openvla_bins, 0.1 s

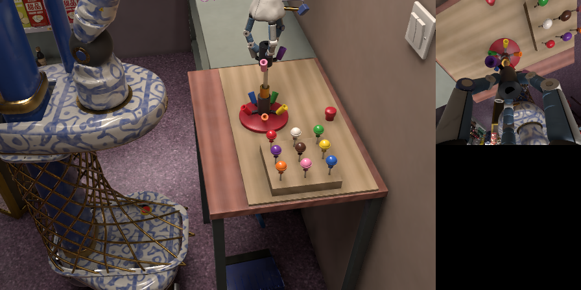R 128 -256 1239, 3 78 63, -73 45 -52, 31, tips 0 -23 146, 21 13 146, -20 12 146. Base. Camera 916, -4 -73 -69

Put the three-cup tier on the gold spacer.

128 130 129 128 128 128 31 128 128 128 128 128 128 128 128 128 128 128 128
